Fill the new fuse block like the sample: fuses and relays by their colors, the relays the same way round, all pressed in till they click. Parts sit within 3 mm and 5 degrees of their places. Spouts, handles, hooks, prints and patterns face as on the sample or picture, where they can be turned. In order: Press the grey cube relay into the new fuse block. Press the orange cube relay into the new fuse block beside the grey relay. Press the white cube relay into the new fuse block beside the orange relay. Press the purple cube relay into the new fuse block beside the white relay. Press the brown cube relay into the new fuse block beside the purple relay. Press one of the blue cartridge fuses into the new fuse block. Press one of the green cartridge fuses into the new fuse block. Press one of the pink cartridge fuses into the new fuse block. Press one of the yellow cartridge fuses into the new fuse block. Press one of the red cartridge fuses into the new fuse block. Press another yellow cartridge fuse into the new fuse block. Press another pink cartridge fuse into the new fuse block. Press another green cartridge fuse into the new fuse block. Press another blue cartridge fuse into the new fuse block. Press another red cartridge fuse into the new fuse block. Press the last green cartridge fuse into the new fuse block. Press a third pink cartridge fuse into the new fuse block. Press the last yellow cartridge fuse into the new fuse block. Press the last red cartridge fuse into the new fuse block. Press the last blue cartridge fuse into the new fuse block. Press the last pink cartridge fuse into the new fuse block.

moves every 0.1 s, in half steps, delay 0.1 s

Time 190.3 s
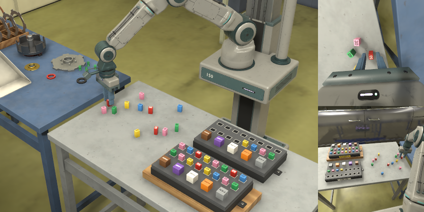C534 R449773656500600500442500581029e517666686

R500500500500500500471
hold
hold
hold
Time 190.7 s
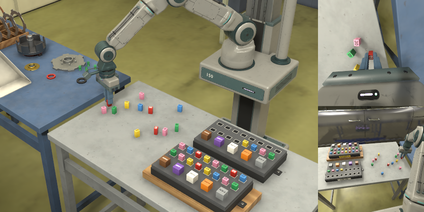C534 R449773656500600500442500581012e517666686

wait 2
R500484500
R507468497
R531454483500508500500
R559452463500518500500
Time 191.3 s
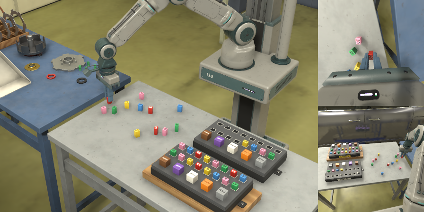C534 R452767655500600500444500583012e520662686

R586464445500526500500
R605480436500530500500
R610490435501532498500
R610490435501534498500
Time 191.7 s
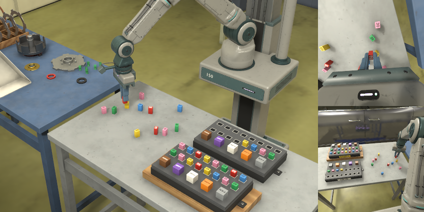C534 R472762642500600500462500593012e534651679

R609490434501536498500
R609490434500536500500
R609490434500536500500
R609490434501538498500
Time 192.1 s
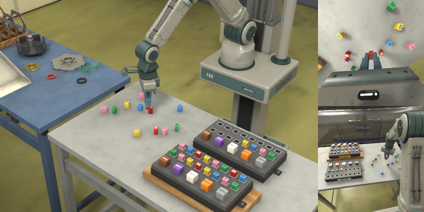C534 R496760628499600500488500599012e548645672

R609490434501538498500
R611490433500538500500
R609490434498538499500
R609490434498538499500
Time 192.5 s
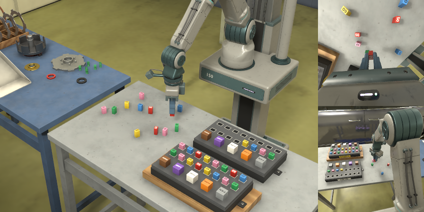C534 R519758613500600500516500599012e562643666

R607490436500538500500
R609490434500536500500
R609490434501536498500
R609490434501536498500
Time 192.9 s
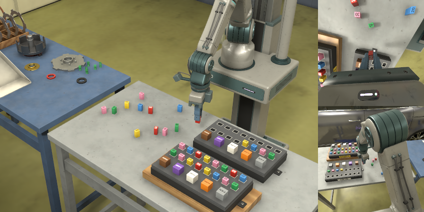C534 R542755599500600500542500591012e576643660

R609490434500534500500
R607494436498530499500
R592502444498526499500
R572514455500520500500
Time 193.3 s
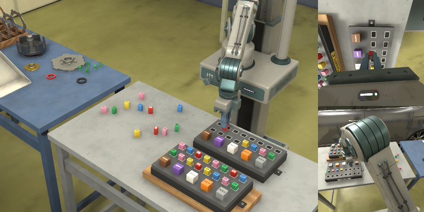C534 R564754586500600500562500579012e587646655

R544524472500512500500
R521530488500506500500
R504524498
R500514500
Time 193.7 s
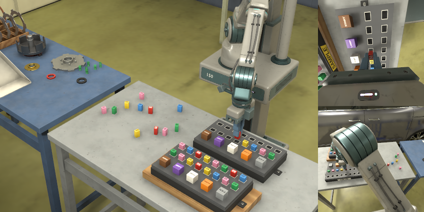C534 R570760582500600500566500575012e591650650

hold
hold
hold
R499506502
R499512502
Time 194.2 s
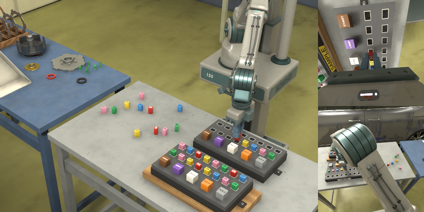C534 R570761582500600500566500575012e590650650

R500514500499500502500
R500516500
R500526500
R499534502
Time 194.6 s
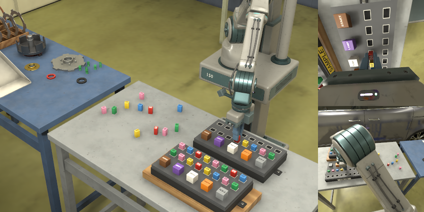C534 R570764582499600499566501575012e591651649

R499532502
R499530502
hold
hold
R499520502
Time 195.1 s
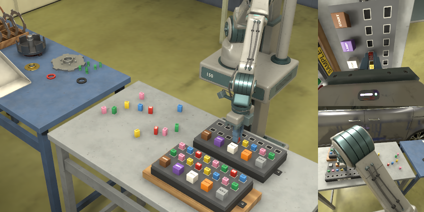C534 R570765582499600499566501575012e591652648

R499510502
R499504502
R500498500
hold
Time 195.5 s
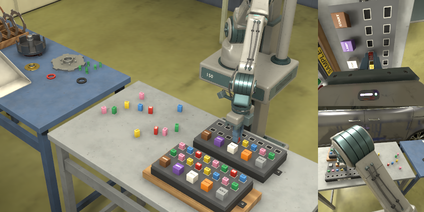C534 R570765582499600499566501575012e591652649

hold
R499496502
hold
R499496502500500500510
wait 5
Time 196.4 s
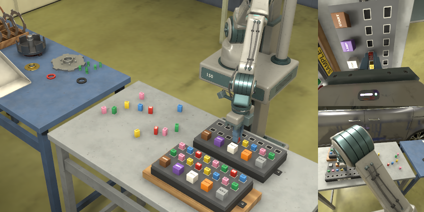C534 R570765582499600500566501575022e591651649

R500500500
hold
hold
hold
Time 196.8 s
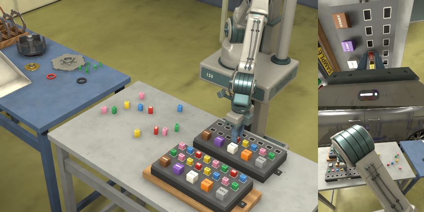C534 R570765582499600500566501575022e591652649

R500484500
R494466501
R468456507500488500500
R435462516501474498507
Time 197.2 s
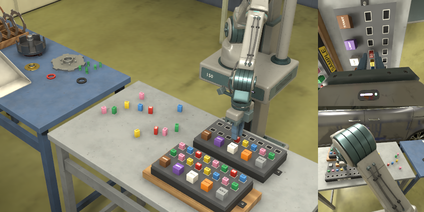C534 R568759583499600500564501577022e589649651

R406478523500464500500
R390494526500458500500
R384502527500452500500
R384506527500450500500
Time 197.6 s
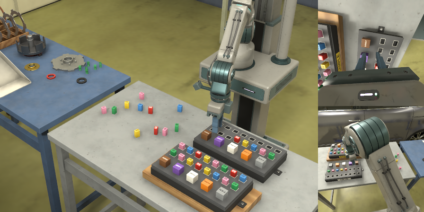C534 R546756588499600500538500593029e576648654

R386506528500448500500
R384504527500448500500
R384504527500448500500e419516515
R386504528500448500500e421520516
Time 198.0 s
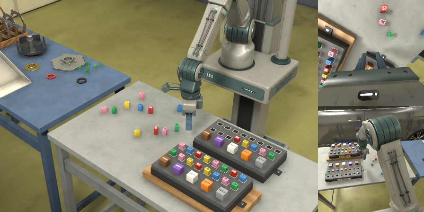C534 R521757594500600500500500600029e560650656

R383504529500448500500
R384506527500448500500
R384506527500452500500
R387508527499456502500
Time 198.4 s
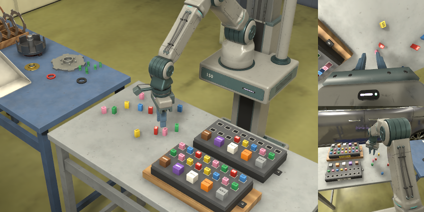C534 R496758600501600500464500593029e545657659

R404516524499462502500
R427524518500470500500
R456530511500482500500
R481532504
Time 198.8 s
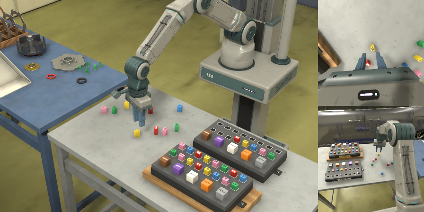C534 R480763604501600500444500583029e534665661

R497522501499498502500
R500512500
hold
hold
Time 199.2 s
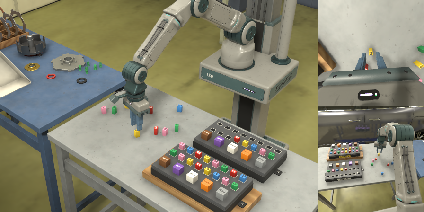C534 R479766604500600500443500582029e533666660

hold
hold
R500516500500502500500
R500530500
R501532498
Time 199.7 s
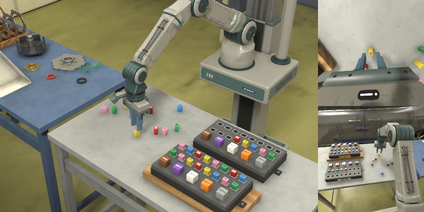C534 R480769604500600500444500583029e532667660

R500522500
R500512500
hold
hold
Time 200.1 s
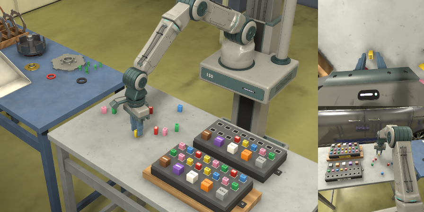C534 R479773604500600500444500583029e532669659

R500500500500500500471
hold
hold
hold
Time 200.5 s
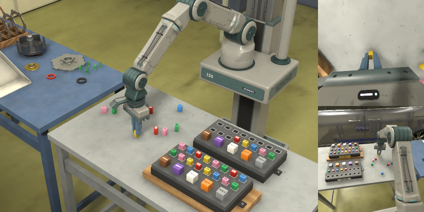C534 R479773604500600500444500583012e532669659

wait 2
R500484500
R503466499500502500500
R525446495500514500500
R550438491501526498500
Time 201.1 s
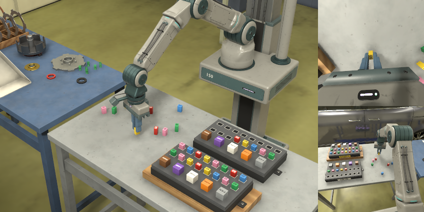C534 R481766604500600500448500585012e534665660

R578446486500536500500
R597462482500542500500
R608476480501546498500
R611482479501548498500
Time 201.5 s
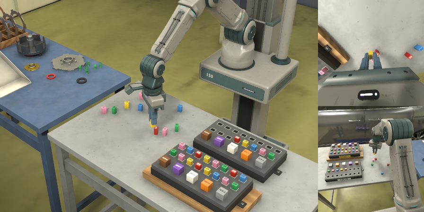C534 R501757600500600499475500597012e548654659

R611486479501550498500
R614486479500552500500
R611486479502552501500
R611484479501552498500
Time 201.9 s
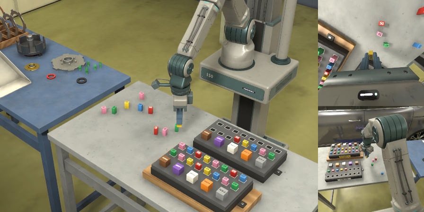C534 R525754595499600500512500599012e564648658

R611486479501552498500
R611488479500550500500
R611492479500548500500
R608500480501546498500
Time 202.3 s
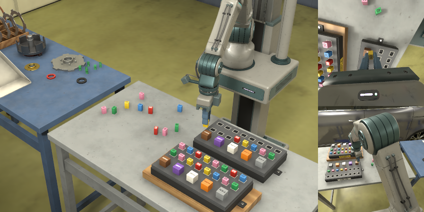C534 R548752591500600500548500588012e579644658

R592516483501538498500
R567530488500528500500
R536538493500516500500
R514534497500508500500
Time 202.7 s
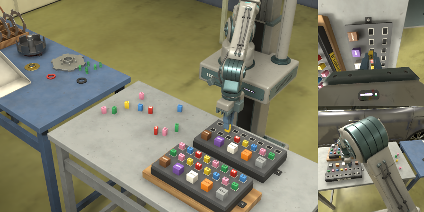C534 R564757588500600500565500576012e587646655

R501522498
R499510502
R499504502
hold
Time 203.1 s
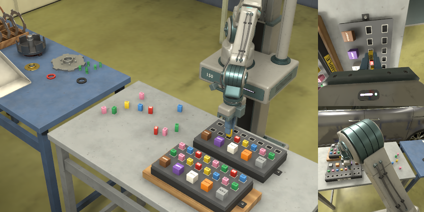C534 R564760588500600500566500575012e587647653

hold
R500504500
R499508502
R499512502
R500516500
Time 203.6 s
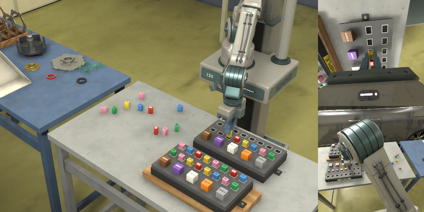C534 R564762588500600500566500575012e586648653

R500526500
R499534502
R499534502
R499532502
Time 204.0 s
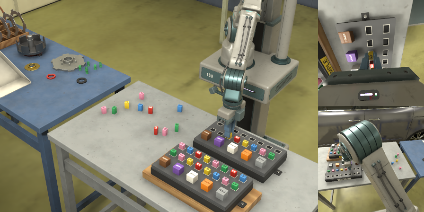C534 R564765588500600499566501575012e586649651

R499530502
hold
hold
R499520502
R499510502
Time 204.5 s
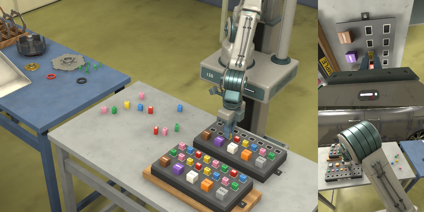C534 R564765588500600500566500575012e586649651

R499502502
R499498502
hold
R499496502
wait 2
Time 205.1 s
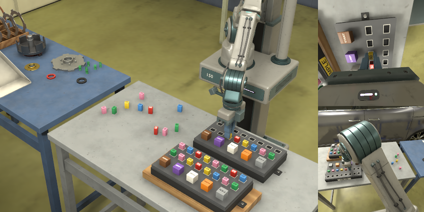C534 R564765588500600500566500575012e586649651

R499496502500500500510
hold
hold
hold
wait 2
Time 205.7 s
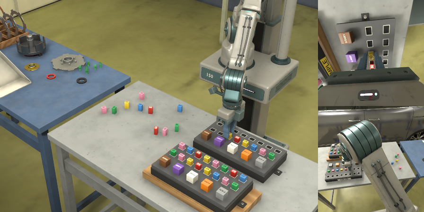C534 R564764588500600500566500575022e586649651

R500486500
R496470502500498500500
R467458516500490500500
R432460531500482500507
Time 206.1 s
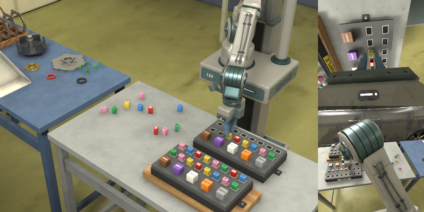C534 R561759589500600500564500577022e585646655

R402476544500476500500
R387494551500470500500
R380502554500466500500
R381504556500466500500
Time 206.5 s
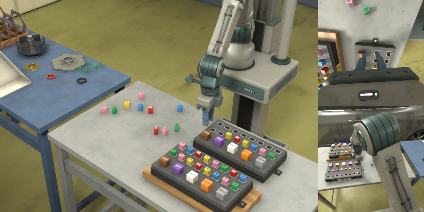C534 R538756599500600500546500589029e573644660

R382504555500464500500
R383504553500464500500
R380504554500462500500
R380504554499462502500
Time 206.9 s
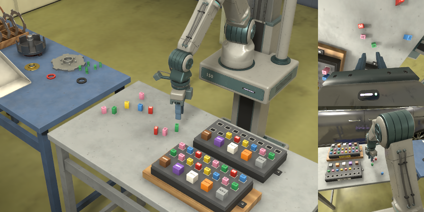C534 R510757613500600500518500598029e559645664

R382504555499462502500
R383502553500462500500
R380504554502462501500
R380504554502462501500
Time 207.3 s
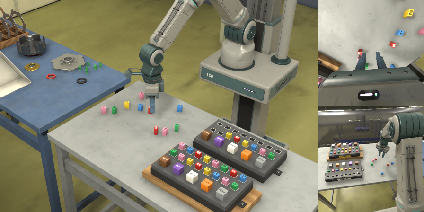C534 R488758623500600500493500600029e544650669

R383504553499464502500
R382504555499464502500
R382504555500466500500
R383506553500468500500
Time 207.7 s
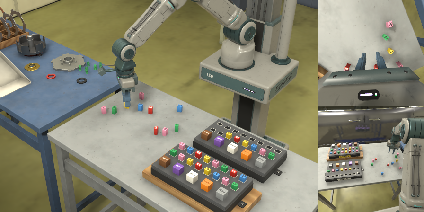C534 R463759635500600500467500595029e529658675

R401514546499474502500
R422522536499480502500
R452530520500488500500
R477534509500494500500
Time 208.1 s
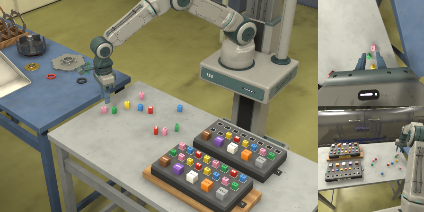C534 R446763643501600500453500588029e517669679

R494524501
R500512500
hold
hold
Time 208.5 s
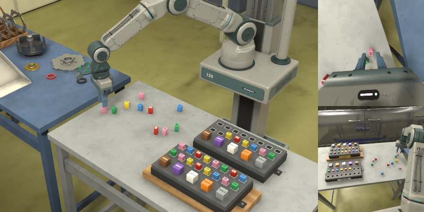C534 R445767643500600500452500588029e516671678

hold
R503514499
R503530499
R500534500500502500500
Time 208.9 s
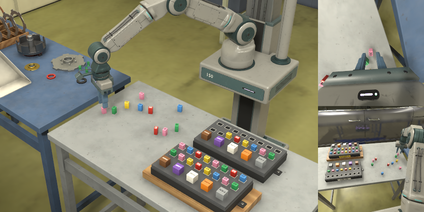C534 R445770643500600500452500588029e516672678

R500524500
R500512500
hold
hold
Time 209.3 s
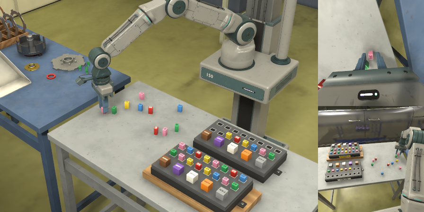C534 R445773643500600500453500588029e515674678

R500500500500500500471
hold
hold
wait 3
R500484500e503490509
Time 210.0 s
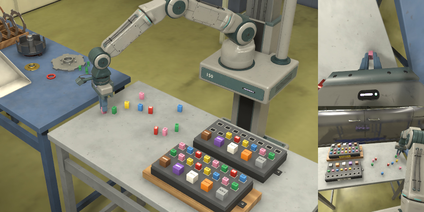C534 R445773643500600500453500588012e515674677

R504466498500498500500
R526446491500484500500
R555440477500470500500
R584448463502460501500
